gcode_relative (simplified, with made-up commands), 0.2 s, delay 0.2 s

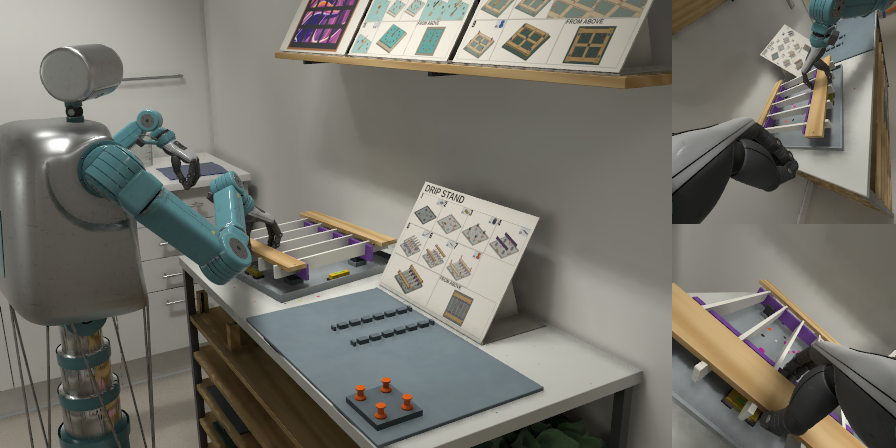R 492 -29 87, -1 6 -100, 100 2 -1, 50, tips 15 14 124, 21 78 125, 4 78 125. L 442 313 213, 0 0 -100, -71 70 0, 0, tips 15 -44 123, 23 -49 125, 5 -49 124. Base. Camera -396 -1627 687, 56 78 -28, 81 -59 -2

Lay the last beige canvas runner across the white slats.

T1 G91 G1 X-0.8 Y0.0 Z0.0 A0.0 B-0.2 C0.0 S53.0
T1 M100 (thumb) -0.1 -1.0 0.1
T1 M100 (index) 0.0 3.5 0.4
T1 M100 (middle) -0.1 3.4 0.3
